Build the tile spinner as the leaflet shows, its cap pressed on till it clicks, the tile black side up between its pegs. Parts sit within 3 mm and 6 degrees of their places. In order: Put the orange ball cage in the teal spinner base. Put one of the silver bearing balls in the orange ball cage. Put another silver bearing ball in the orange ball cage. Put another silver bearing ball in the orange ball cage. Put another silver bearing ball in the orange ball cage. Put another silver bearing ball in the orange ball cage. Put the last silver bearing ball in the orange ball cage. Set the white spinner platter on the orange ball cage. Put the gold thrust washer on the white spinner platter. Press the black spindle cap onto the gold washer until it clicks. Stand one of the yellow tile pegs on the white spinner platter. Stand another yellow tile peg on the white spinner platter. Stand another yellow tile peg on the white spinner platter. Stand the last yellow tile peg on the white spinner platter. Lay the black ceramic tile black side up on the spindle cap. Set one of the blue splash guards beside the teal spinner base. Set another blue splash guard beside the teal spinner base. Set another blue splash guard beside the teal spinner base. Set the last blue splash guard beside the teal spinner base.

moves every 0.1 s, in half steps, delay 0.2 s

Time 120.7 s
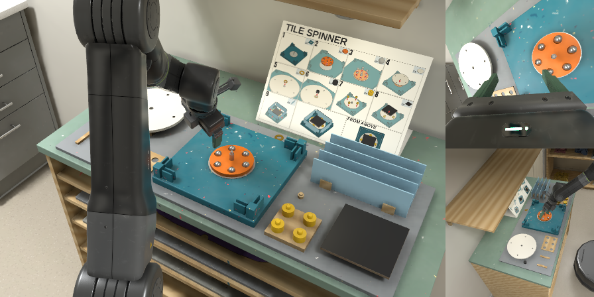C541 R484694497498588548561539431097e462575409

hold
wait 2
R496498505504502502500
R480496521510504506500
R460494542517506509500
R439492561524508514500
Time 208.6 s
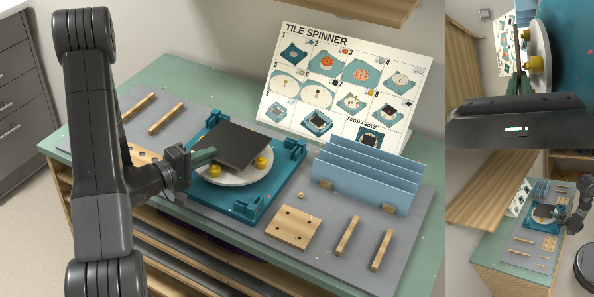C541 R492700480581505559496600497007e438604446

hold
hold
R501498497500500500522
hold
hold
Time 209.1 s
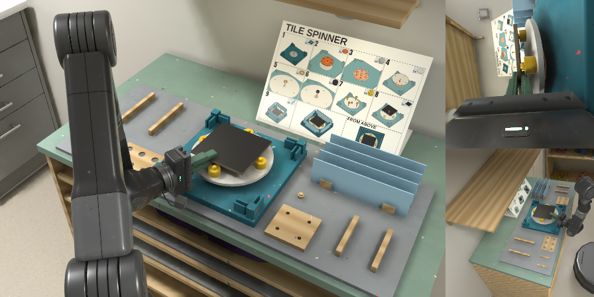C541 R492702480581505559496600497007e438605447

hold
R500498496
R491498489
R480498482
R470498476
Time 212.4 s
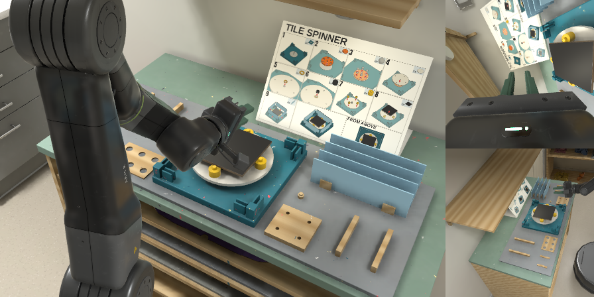C541 R514658468548531582457590491022e456563374

R504496500
R498500501500500500500
R500500500
hold
R500500500
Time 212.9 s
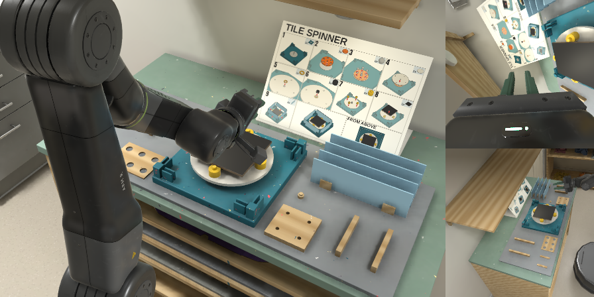C541 R517656467545533583454588490022e456563372

hold
hold
R498500501
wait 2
R500498500
hold
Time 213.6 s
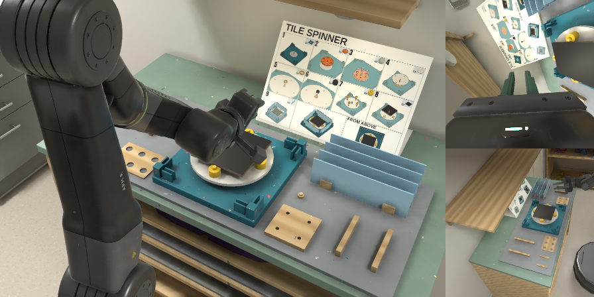C541 R516656467545533583454588490022e456563372

hold
R501500502
R504504507497498499500
R510512517491496501500
R518522527485496502500
R527530535479494503500
R537538541471492503500
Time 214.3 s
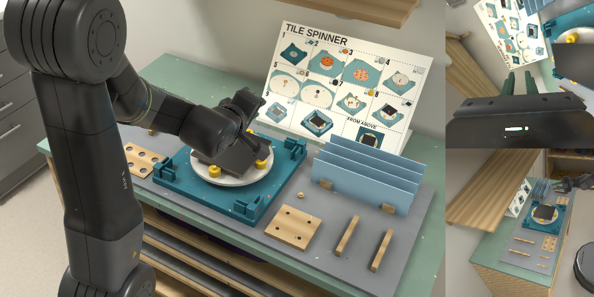C541 R519658471543538582454587484022e457564376

R547546542465492504500
R557552539461492504500
R567558533456492505500
R579562521452492505500
R587564507450492506500
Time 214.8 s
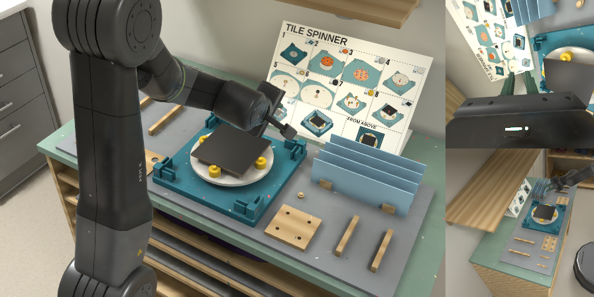C541 R532671481535564568454575453022e467568392

R592560491448494507500
R593556476448496507500
R593552465449498509500
R590546452451500508500
R584538446454502508500
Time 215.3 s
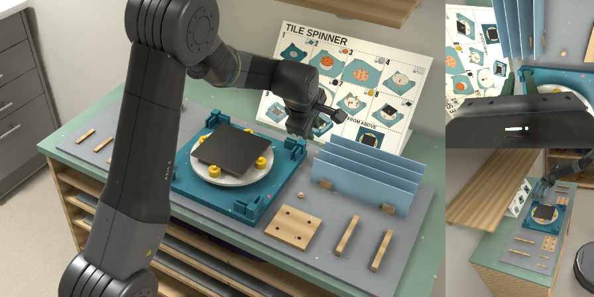C541 R557687479527591533453542422022e485579410

R574528443458504508500
R561522446465504507500
R550516450469504506500
R539510459475504505500
R525506472483504503500
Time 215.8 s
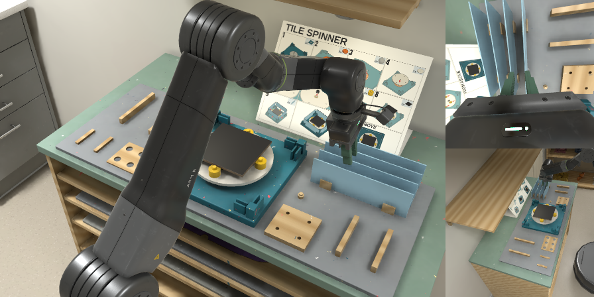C541 R576695465520598498449508414022e500591418

R513502483491502501500
hold
R499498498
R497498499500500500500
hold
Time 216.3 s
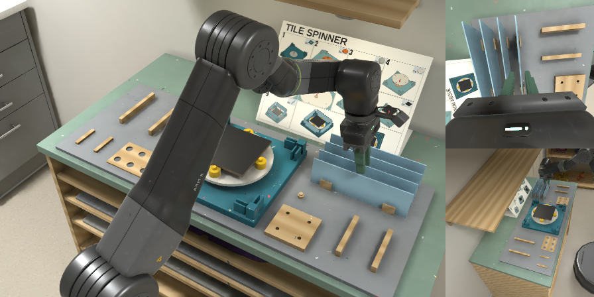C541 R580696461518598489447500415022e504594419

R499500498
R499512498
R496524498
R496536498
R499540498
R499536498
R499524498
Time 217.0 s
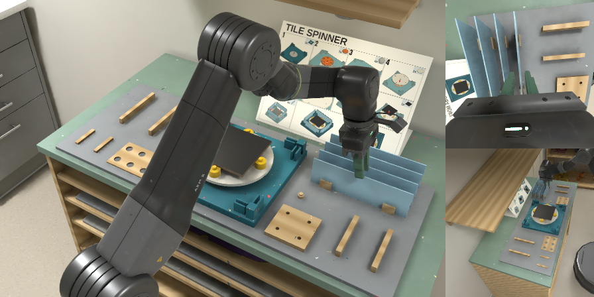C541 R580702461518598489447500415022e506597421

R496510498
hold
hold
R500498500500500500478
hold
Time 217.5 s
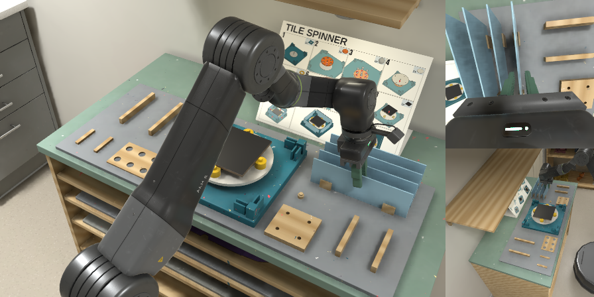C541 R579707460518598489447500415022e506598422

hold
hold
hold
hold
hold
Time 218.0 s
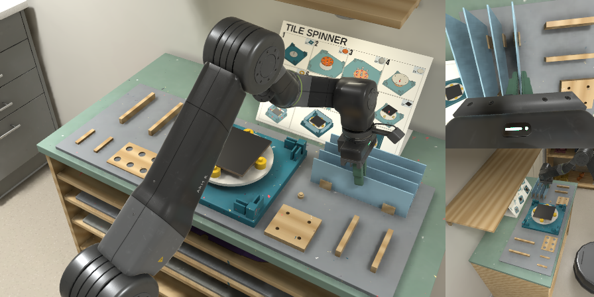C541 R580707460518598489447500415002e507599422

hold
hold
hold
R496498498
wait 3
R497478499
R497452499
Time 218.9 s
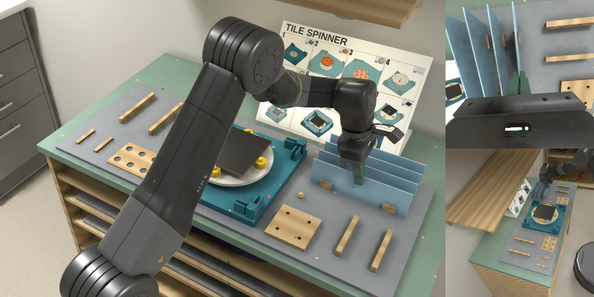C541 R580707460518598489448500415002e506598422

R497420499
R495404499500498500500
R479412508500492500500
R459434517500484500500
R437466527500474500500
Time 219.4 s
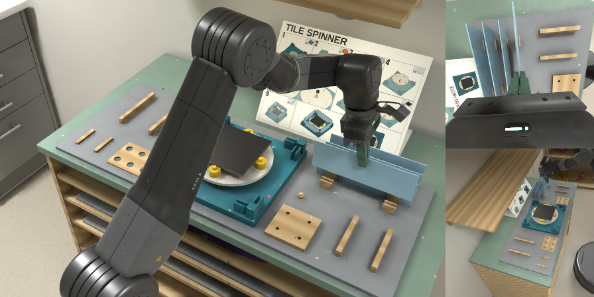C541 R578688461518598490449500414002e501591417

R422486534500466500500
R414498536500464500500
R413498537500464500500
R413498537500464500500
R413498537501462502500
